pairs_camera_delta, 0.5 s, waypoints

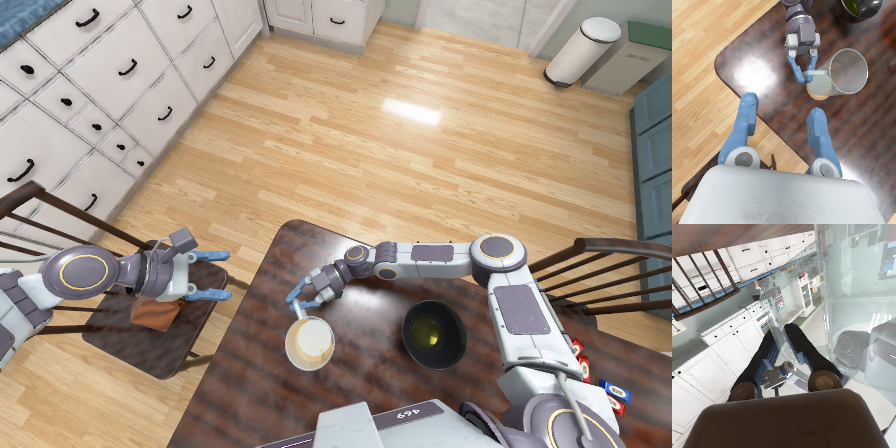R -97 179 564, -85 50 -14, 51 78 -36, 1. L -202 90 439, 60 18 78, 21 91 -37, 55. Base. Head -12 68. Camera 1448, 0 -38 -93

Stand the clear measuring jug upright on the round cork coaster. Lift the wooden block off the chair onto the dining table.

R: position x=-3 y=+6 z=+6 rotation rx=+0.3 ry=-0.4 rz=+0.1 grip=-1 | L: grip=+1 | base forward=+0 left=+0 turn_left=+0.0 | head pan=+0.2 tilt=+0.0
